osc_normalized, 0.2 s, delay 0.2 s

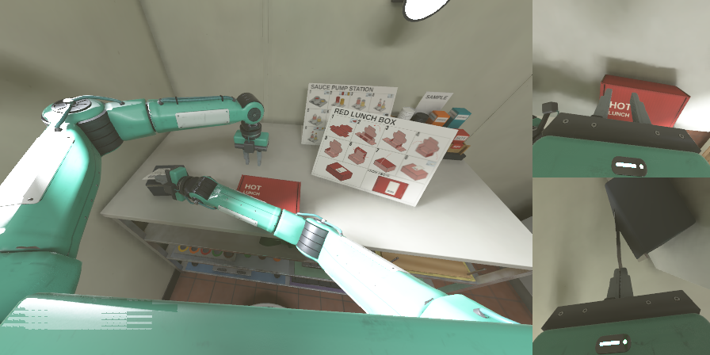R 545 414 122, 34 93 -15, -36 -3 -93, 0. L 631 81 143, 0 0 -100, -12 -99 0, 35. Base. Head 3 47. Camera 136 6 599, 67 4 -74, 5 -100 0

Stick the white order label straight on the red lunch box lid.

[0.048, -0.014, 0.136, 0.000, 0.000, 0.000, 1.00, 0.000, 0.000, 0.000, 0.000, 0.000, 0.000, 0.37, 0.000, 0.000, 0.000, 0.000, 0.000]
